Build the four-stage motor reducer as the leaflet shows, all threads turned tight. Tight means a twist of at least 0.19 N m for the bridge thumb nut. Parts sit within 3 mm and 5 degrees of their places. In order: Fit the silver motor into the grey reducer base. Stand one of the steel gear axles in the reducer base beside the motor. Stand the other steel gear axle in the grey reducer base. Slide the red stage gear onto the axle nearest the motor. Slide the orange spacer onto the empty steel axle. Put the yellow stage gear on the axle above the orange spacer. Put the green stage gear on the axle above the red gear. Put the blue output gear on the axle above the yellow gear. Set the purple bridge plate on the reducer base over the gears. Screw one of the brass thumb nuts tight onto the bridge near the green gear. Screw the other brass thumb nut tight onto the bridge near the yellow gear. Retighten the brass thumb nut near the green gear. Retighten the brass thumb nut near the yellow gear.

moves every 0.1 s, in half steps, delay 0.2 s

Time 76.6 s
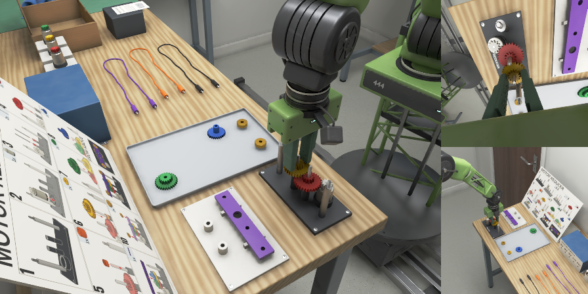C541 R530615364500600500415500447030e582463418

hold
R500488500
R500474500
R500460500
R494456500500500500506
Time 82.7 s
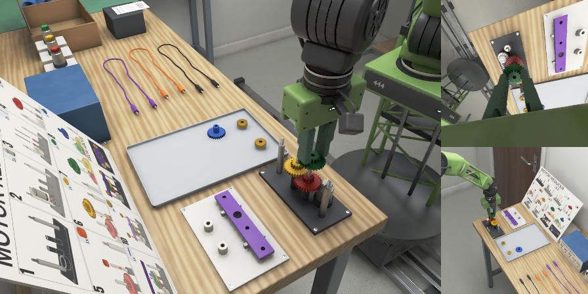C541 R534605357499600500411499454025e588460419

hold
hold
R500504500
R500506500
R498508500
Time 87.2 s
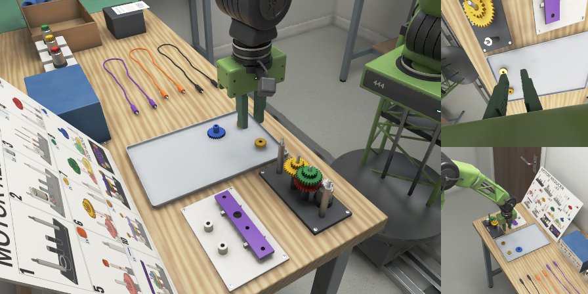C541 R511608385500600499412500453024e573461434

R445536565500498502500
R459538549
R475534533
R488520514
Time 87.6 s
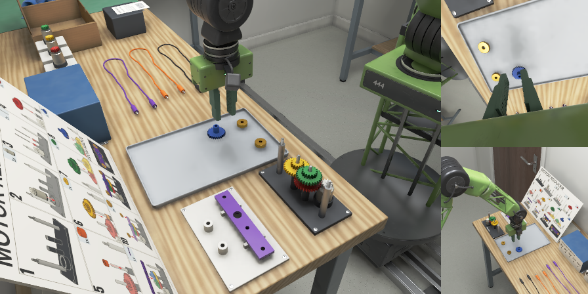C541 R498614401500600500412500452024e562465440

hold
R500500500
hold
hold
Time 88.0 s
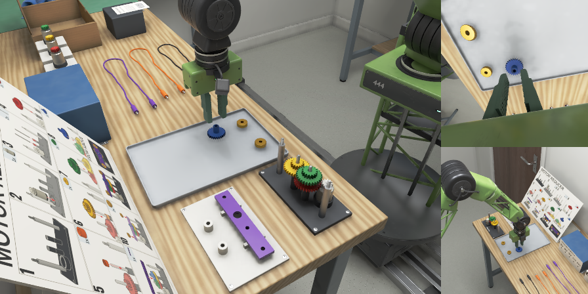C541 R493620407500600500413500451024e558467441

hold
R500518500
R500536500
R500538500
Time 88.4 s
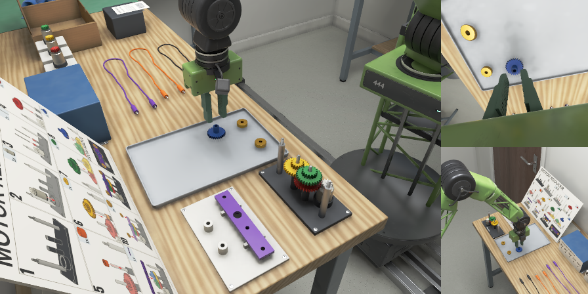C541 R493620407499600500413500451024e558467441

R502526500
R500516500
R500512500
hold
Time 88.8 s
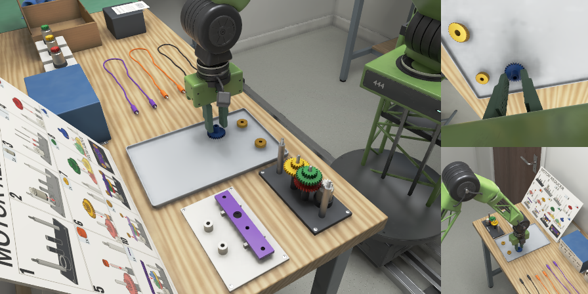C541 R493627407500600500413500451024e554470438

hold
R498500500500500500476
hold
hold
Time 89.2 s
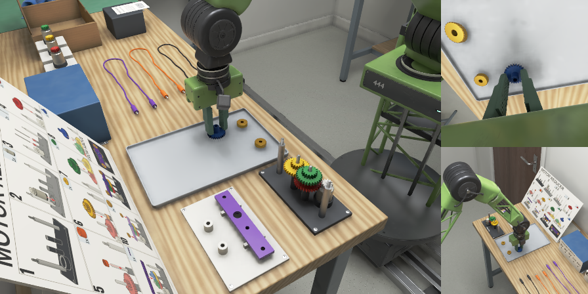C541 R493629407500600500413500451024e553471438

hold
hold
hold
R500488500
R500476500
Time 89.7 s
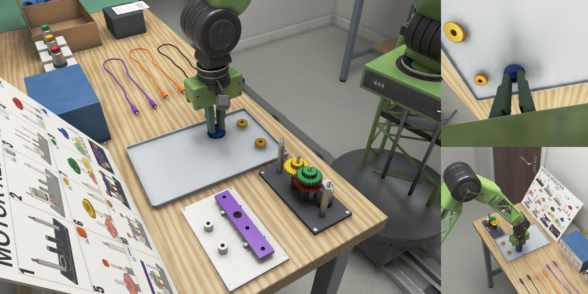C541 R493629407500600500413500451013e553471438

R502464500
R504458496
R518448480500502500500
R535442459500504498500
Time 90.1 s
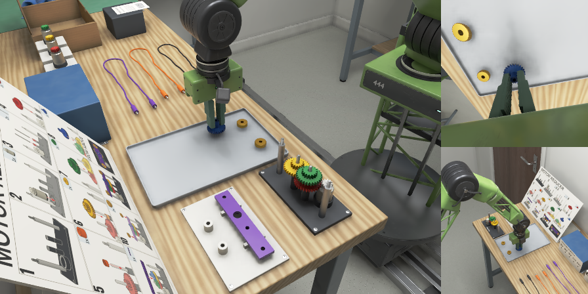C541 R493624407500600500413500451013e556469439

R551448441500504498500
R557456435500506500500
R561464431500506500500
R560468429500504500500
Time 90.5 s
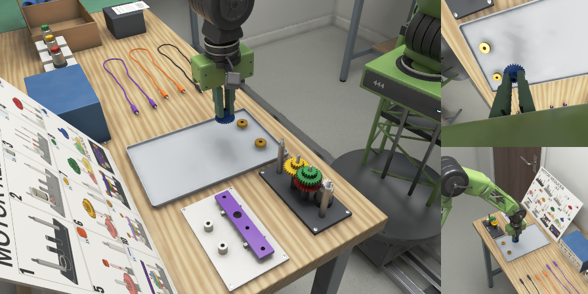C541 R500612399500600500412500453013e566463439

R562472427500504500500
R562474427498506498500
R562478427498506498500
R562486427500504500500
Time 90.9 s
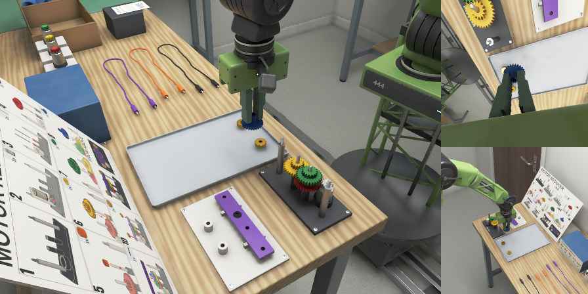C541 R513605384499600501410500457013e577459433

R559502433500504500500
R549516445
R527522467500502498500
R510518490
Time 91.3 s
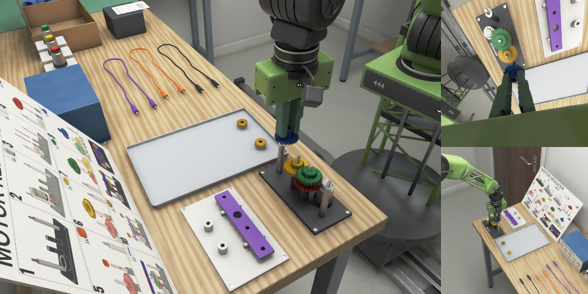C541 R525602370499600500408500460013e586458426

hold
hold
hold
R500502500
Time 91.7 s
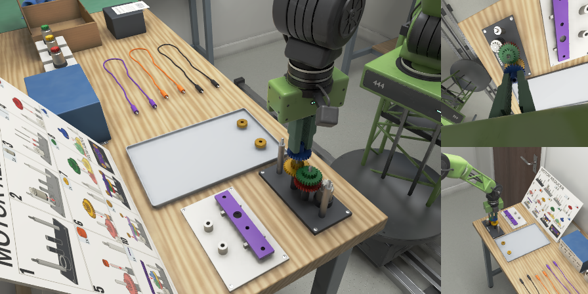C541 R530606364500600500408501461013e586460422

R500504500498502500500
R500508498
R498510500
R500512500
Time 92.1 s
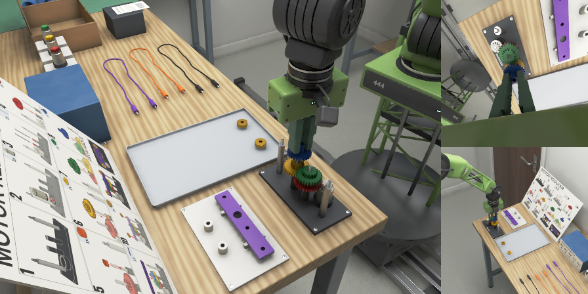C541 R530606364500600500408500462013e585460422

R500510500
R500512500
R500512500
R500512500
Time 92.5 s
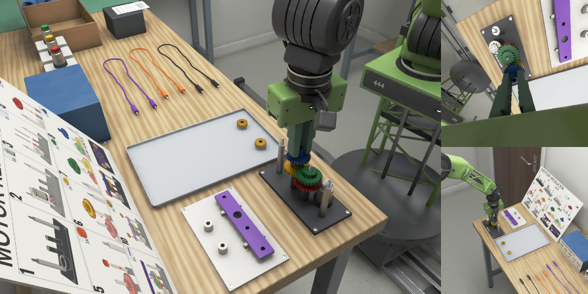C541 R530609364500600499407500462013e584461421

R500512500
R500510500
hold
R500500500
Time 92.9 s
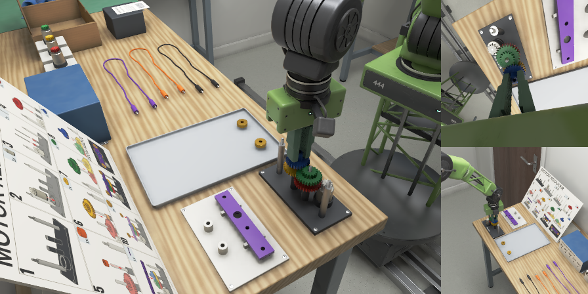C541 R530611364500600500407500462013e583462420

hold
hold
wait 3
R500500500500500500510
R500500500500500500508
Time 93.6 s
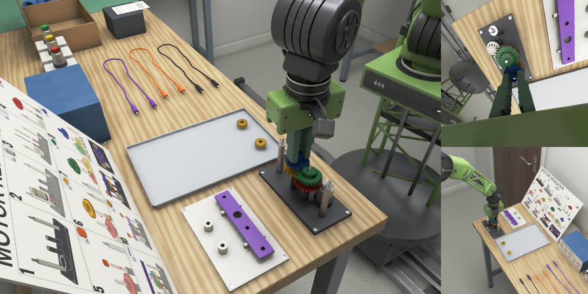C541 R530612364500600500407500462013e583462420

hold
hold
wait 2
R500492500
R500480500
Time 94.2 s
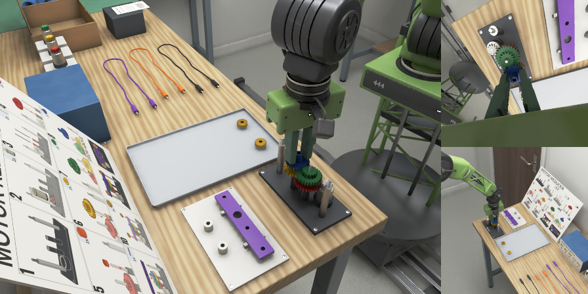C541 R530612364500600500407500462021e583462420

R502470500
R496466496500500500519
R473470475500496500500
R449480449500492500500
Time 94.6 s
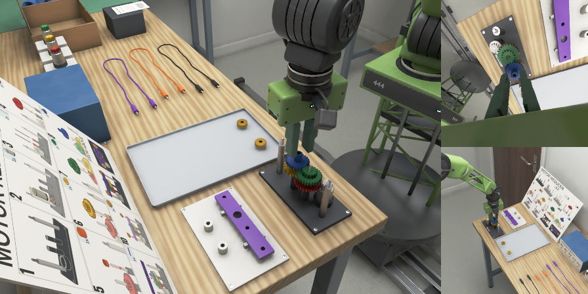C541 R530607364500600500407500462021e585460422

R434506431502492500500
R430526428500492500500
R432544429500492500500
R439550437500492502500
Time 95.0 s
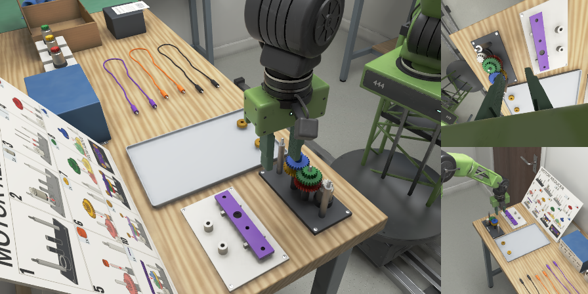C541 R519605352500600500410501457040e581464417

R455552451498492502500
R471548471498494500500
R488528488
R496510496
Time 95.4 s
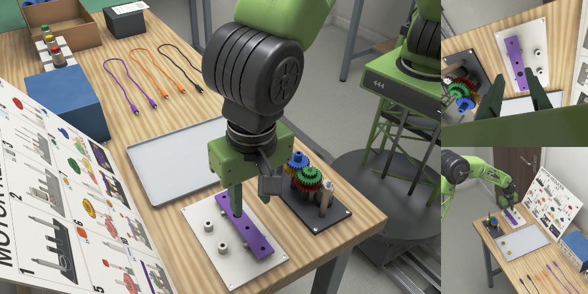C541 R507615340500600500412500452040e569477405

hold
R500500500
hold
hold
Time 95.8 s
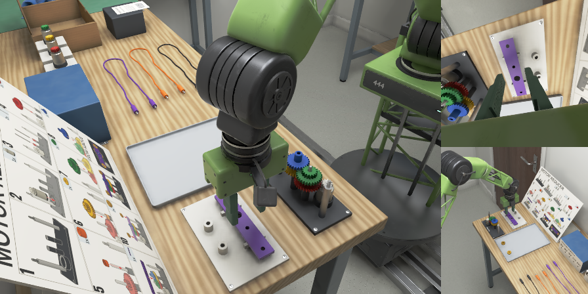C541 R506618339501600500413500452040e567480403

R502524500
R502546500
R502548498
R502534500
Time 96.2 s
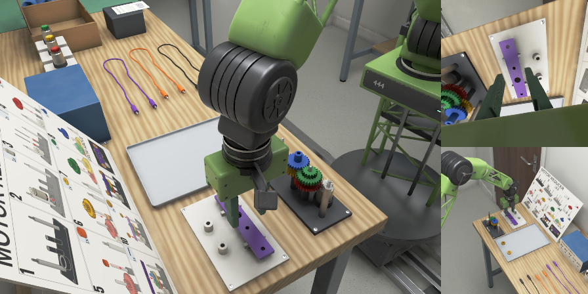C541 R506619339500600500413500452040e566480402

R500520500
R500512500
R500504500
R500502500
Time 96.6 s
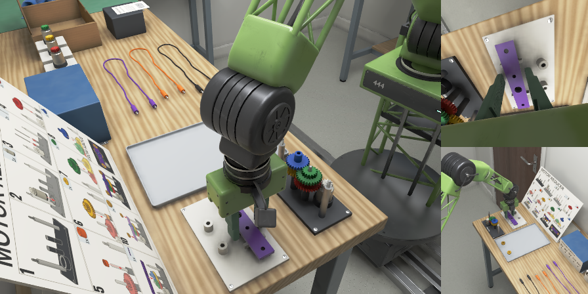C541 R507628339500600500413500452040e564484400

R500502500500500502460
R500500500
R500498500500500500500
hold
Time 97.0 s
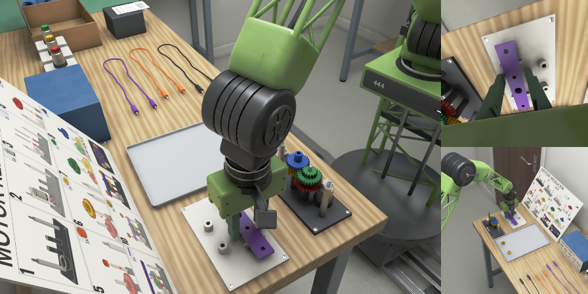C541 R507628339500600500413500452035e564484399

hold
hold
R500490500
R500476500
R500462500
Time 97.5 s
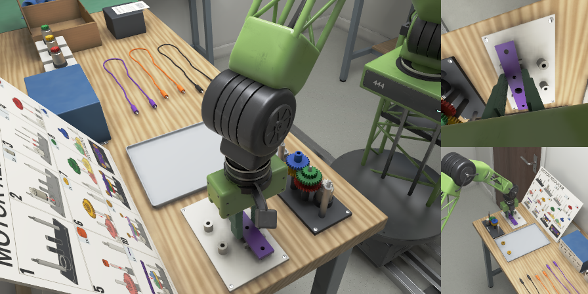C541 R507628339500600500413500452028e564484399

R504454502
R520444514
R539436525
R555436537
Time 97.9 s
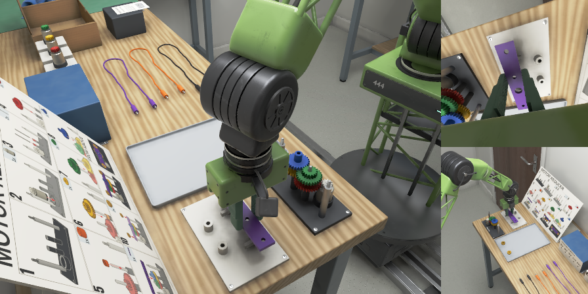C541 R507622339500600500413500452028e566481402

R565446543
R571456546
R573464548
R569484547
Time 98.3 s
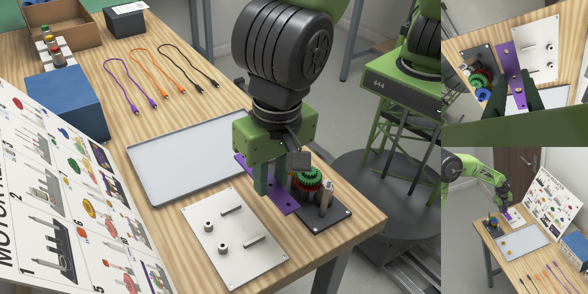C541 R516609345499600499413499452028e577469411

R559506539
R532516521
R510516506
R500510500
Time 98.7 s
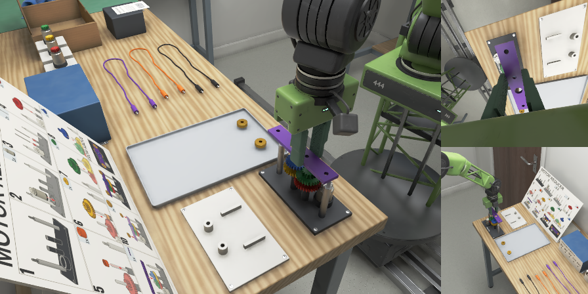C541 R533604356499600500413499452028e588461419

R500504500
hold
hold
hold
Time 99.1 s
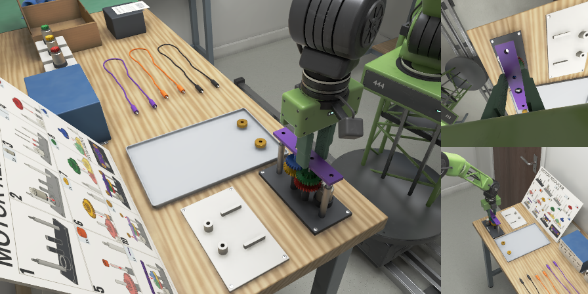C541 R534607357500600500413500452028e587461418

hold
R500502500
R500506500
R500508500
R500510500
R500510500
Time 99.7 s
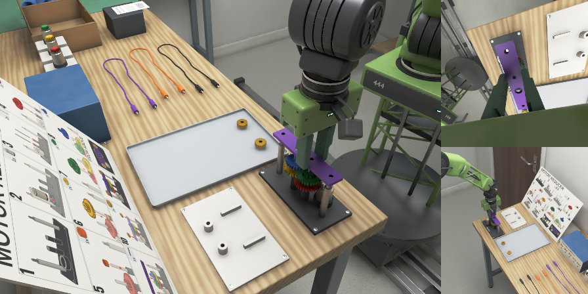C541 R534607357500600500413500452028e587461418

R500510500
R500510500
R500510500
R500510500
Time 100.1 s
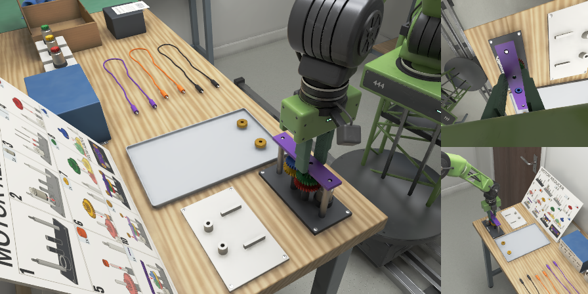C541 R534609357500600500413500452028e586462417

R500508500
hold
R498502500
hold
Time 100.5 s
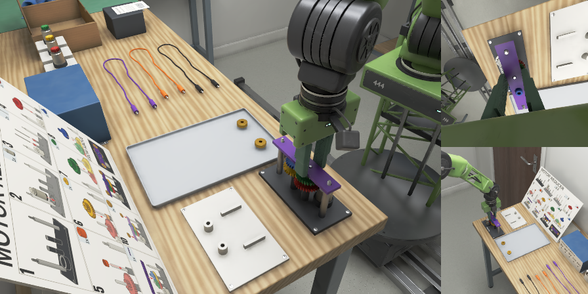C541 R534612357500600500413500452028e585463416

hold
R500500500
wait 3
R500500500500500500510
R500500500500500500507
hold
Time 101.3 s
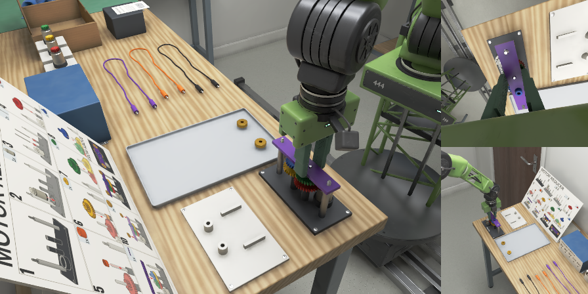C541 R534612357500600500413500452028e585463416

hold
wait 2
R500482500
R498462504500498500500
R487456532500488500500
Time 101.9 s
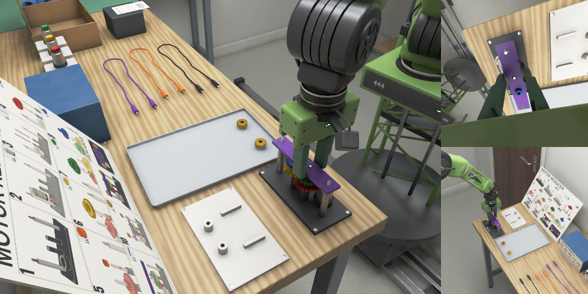C541 R534612357500600500413500452035e585463416

R471466563500478500500
R462486585500472500500
R460504593500470500500
R458522593500470500500
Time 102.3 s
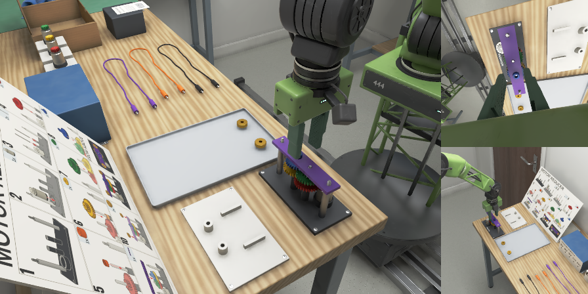C541 R531604364500600500417500444035e587459424

R460532591502470500500
R464546583502470500500
R468558571500472500500
R477560549500476500500
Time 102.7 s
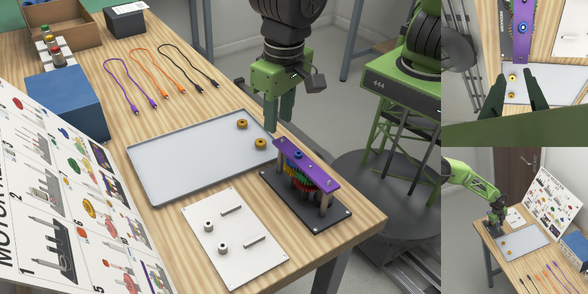C541 R522607384500600500432500427035e581458433

R489552526502482502500
R496530508502490502500
hold
R500500500
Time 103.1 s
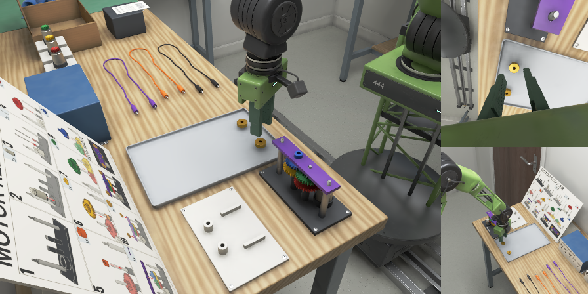C541 R517620395500600500447500415035e571462434

hold
hold
R500520500
R500538500
R498540500
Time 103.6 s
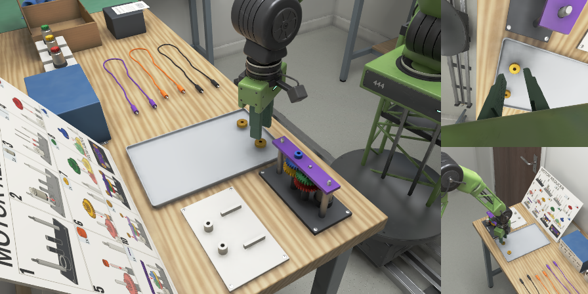C541 R517621395500600500448500415035e571462433

R500526500
R500518500
R500512498
hold
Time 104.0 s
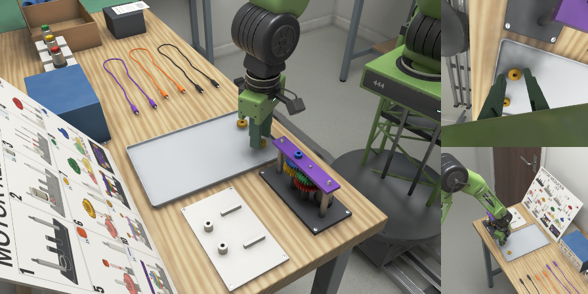C541 R517628395500600500448500415035e566466430

hold
R500500502500500500465
hold
R500500500
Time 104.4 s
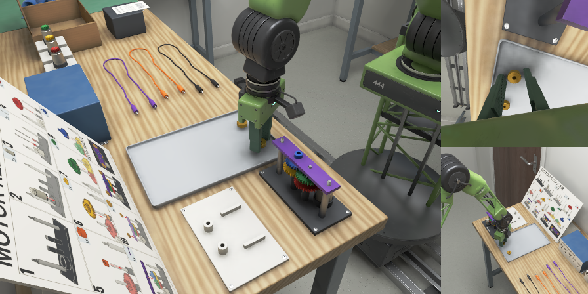C541 R517630395500600500448500415035e565467429

hold
hold
hold
hold
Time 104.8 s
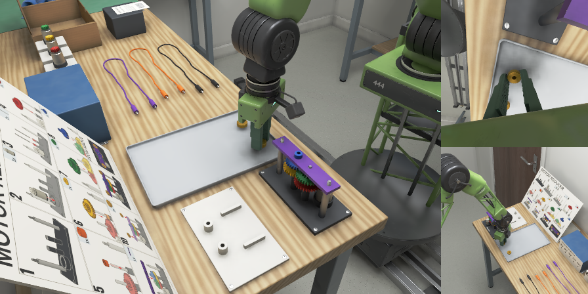C541 R517630395500600500448500415024e565467429

hold
R500488500
R500476500
R500464500
R500456498500498500500
R506444492500484500500
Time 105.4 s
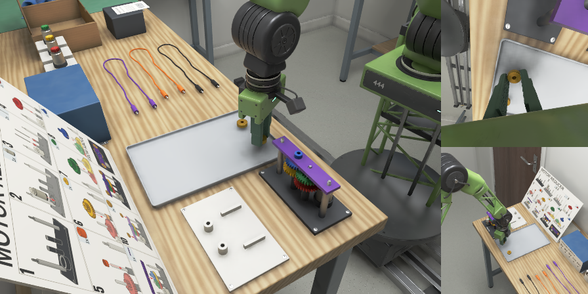C541 R517626395500600500448500415023e567466430

R510438482500470500500
R515440466500464500500
R521448456500462500500
R525458447500462498500
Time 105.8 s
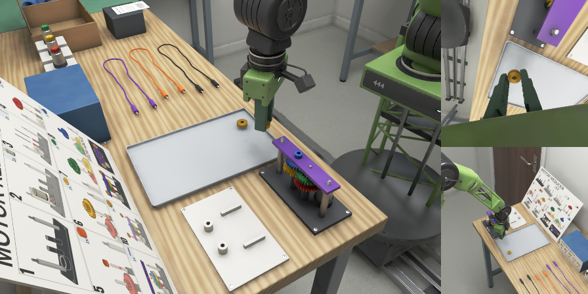C541 R518616393500600500458500409023e574460434

R527464441500464498500
R527472439500464500500
R529474437498464500500
R531480437498462500500
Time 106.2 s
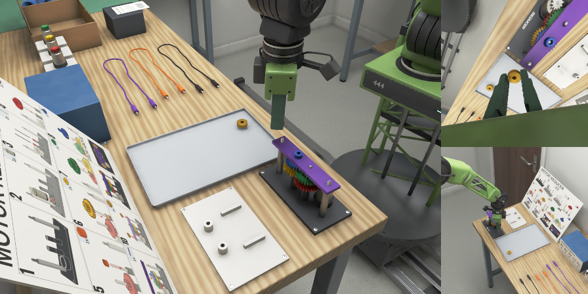C541 R524605381500600500488500401023e582457432

R531484435500462500500
R531488435500464500500
R531492433500464500500
R531496433500464500500
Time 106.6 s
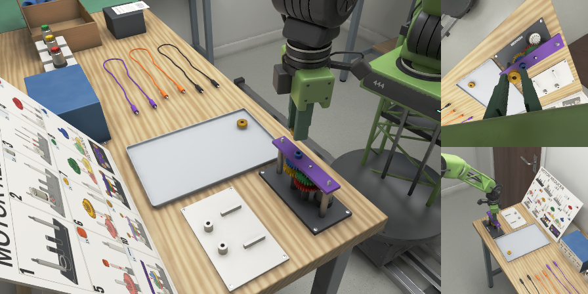C541 R530601367500600500517500401023e588457427

R531502435500464500500
R527516439498464498500
R525526447498466498500
R513526468500478500500
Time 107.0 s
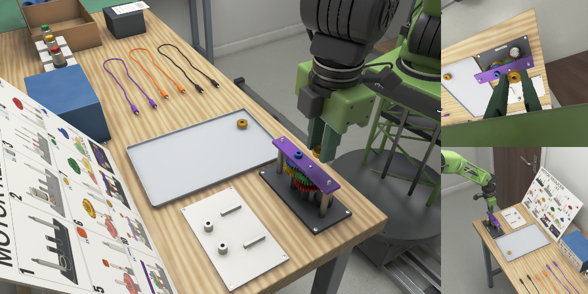C541 R537601352500600501543501410023e591459419

R506520490
hold
R500502502
R500500500
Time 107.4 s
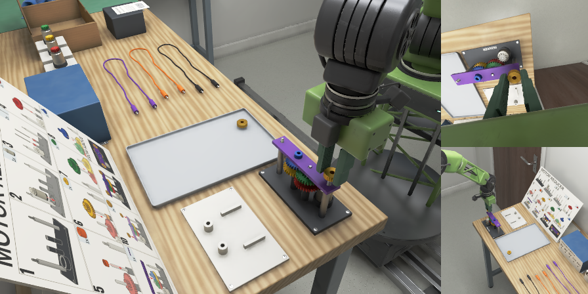C541 R539606347500600500555500417023e590462413

hold
hold
R500502500
R500506500
R500508500
